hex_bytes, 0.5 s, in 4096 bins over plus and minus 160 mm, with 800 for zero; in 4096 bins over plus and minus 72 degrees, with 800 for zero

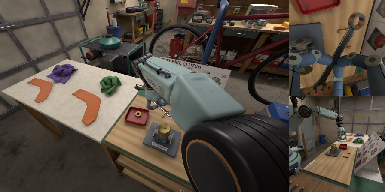R 78 446 403, 30 95 12, 79 -32 52, 6, tips 0 -18 132, 7 5 133, -4 6 133. Base. Camera 615, 0 69 73, 100 0 0

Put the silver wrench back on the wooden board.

7DAB1FB9B84E8DA63BFFF800800800800800800800800800800800800
